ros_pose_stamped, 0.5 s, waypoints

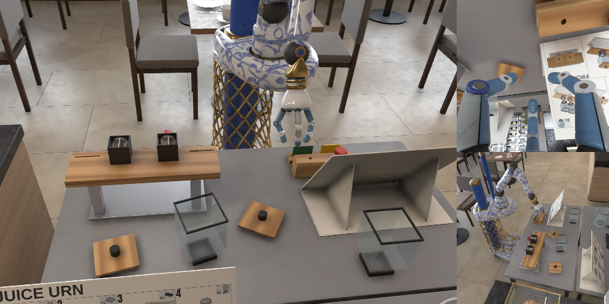R 533 -149 185, 43 -12 -89, 75 60 28, 58, tips 0 -37 146, 32 19 147, -32 19 147. Base. Camera 1341 -729 891, -72 32 -62, 38 92 3
pose: {position: {x: 0.5327, y: -0.1488, z: 0.1848}, orientation: {x: 0.444, y: 0.866, z: 0.047, w: 0.225}}
gripper: {position: 0.0581}
thumb: {thumb_x: 0.0000, thumb_y: -0.0370, thumb_z: 0.1464}
index: {index_x: 0.0321, index_y: 0.0187, index_z: 0.1466}
middle: {middle_x: -0.0320, middle_y: 0.0187, middle_z: 0.1467}
base: {forward: 0.0000, left: 0.0000, turn_left: 0.000}

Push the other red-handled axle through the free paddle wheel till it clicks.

pose: {position: {x: 0.5381, y: -0.0758, z: 0.1669}, orientation: {x: 0.224, y: 0.965, z: 0.001, w: 0.136}}
gripper: {position: 0.0582}
thumb: {thumb_x: 0.0000, thumb_y: -0.0366, thumb_z: 0.1464}
middle: {middle_x: -0.0320, middle_y: 0.0188, middle_z: 0.1467}
